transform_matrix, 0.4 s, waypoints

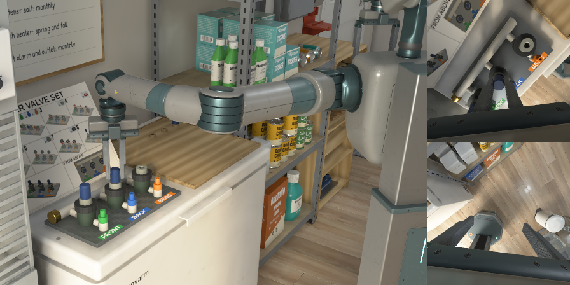R 504 -140 1162, 0 0 -100, 0 -100 0, 128. L 87 827 963, 0 0 -100, 1 -100 0, 27. Base. Camera -1382 915 1691, 89 -22 -40, -23 -97 4
right matrix: 1.000 -0.001 -0.002 0.504 -0.001 -1.000 -0.001 -0.140 -0.002 0.001 -1.000 1.162; gripper: 0.128
left matrix: 1.000 0.006 0.000 0.087 0.006 -1.000 -0.001 0.827 0.000 0.001 -1.000 0.963; gripper: 0.027
base: 0.000 0.000 0.000

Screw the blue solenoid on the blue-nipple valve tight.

right matrix: 1.000 -0.001 -0.003 0.504 -0.001 -1.000 0.000 -0.140 -0.003 0.000 -1.000 1.162
left matrix: 0.565 -0.825 -0.002 0.087 -0.825 -0.565 -0.001 0.826 0.000 0.003 -1.000 0.962; gripper: 0.023
